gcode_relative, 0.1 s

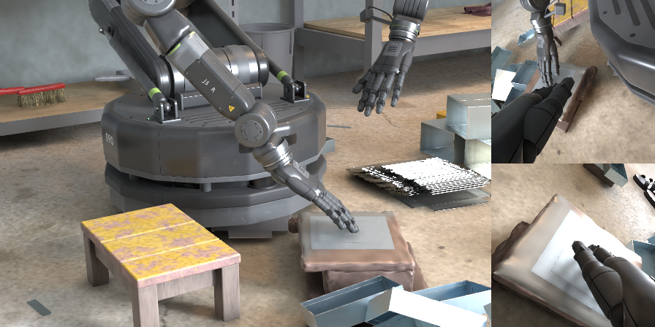R 427 -35 87, -7 -10 -99, 58 81 -12, 28, tips 56 104 74, 27 143 97, 3 151 104, -17 145 97, -39 123 85. L 286 281 262, -6 13 -99, -41 90 14, 29, tips 55 -104 75, 26 -142 100, 4 -153 102, -18 -145 97, -39 -121 88. Camera 1593 -786 657, -84 46 -30, 49 87 -2

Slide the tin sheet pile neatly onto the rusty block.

T1 G91 G1 X0.3 Y-0.3 Z8.9 A0.0 B0.0 C0.0 S26.7
T2 G91 G1 X0.0 Y0.0 Z0.0 A0.0 B0.0 C0.0 S28.7
